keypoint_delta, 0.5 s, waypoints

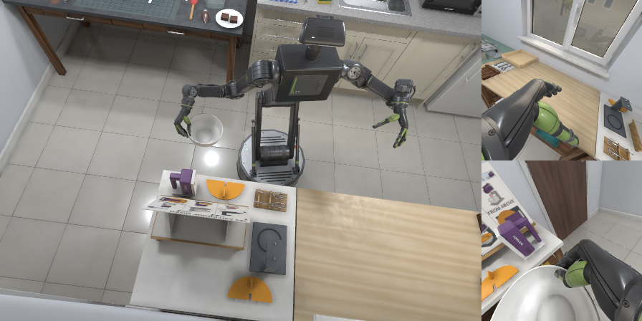R -170 1374 847, 42 66 -62, -88 14 -45, 0, tips 15 40 124, 21 52 126, 4 51 123, -12 48 122, -27 49 109. L 715 1077 700, -61 63 -47, -60 2 80, 96, tips 15 12 123, 21 -106 124, 4 -106 125, -13 -107 122, -28 -104 102. Base. Camera 2295, 7 89 46, 100 -8 0

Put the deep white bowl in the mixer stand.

R500500500500499499500500499t505540476i498471483m501491495r501493496l500500500 L500500500 B567609417
